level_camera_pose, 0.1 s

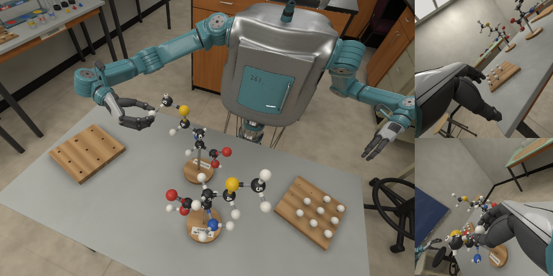R -153 466 479, 97 19 13, 8 23 -97, 18, tips 16 30 124, 24 65 125, 6 63 125. L 653 641 491, -31 91 -27, 62 41 67, 87, tips 15 4 125, 24 -98 125, 6 -98 125. Base. Camera 779, 4 77 64, 100 -5 0
R462617370597519513508523403018t500500500i500500500m500500500 L663660373469591473562541567087t500500500i500500500m500500500 B500500500

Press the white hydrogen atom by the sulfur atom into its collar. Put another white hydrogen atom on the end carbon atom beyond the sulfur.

R462616370597520512507523403004t501507498i499496499m501497499 L663660373469591473562541567088
